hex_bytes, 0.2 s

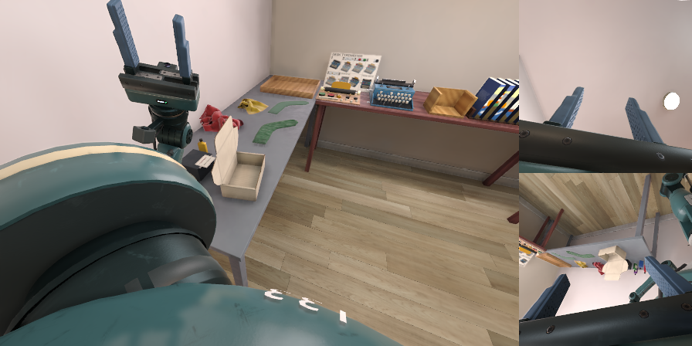R 341 163 -69, -25 68 69, -66 40 -63, 110. L -143 15 311, 22 -94 -27, 97 21 8, 62. Base. Head 46 42. Camera 587, 0 67 74, 100 0 0

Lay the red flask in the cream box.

8008008008008008000006456736FD86354474B6FE800800800800800
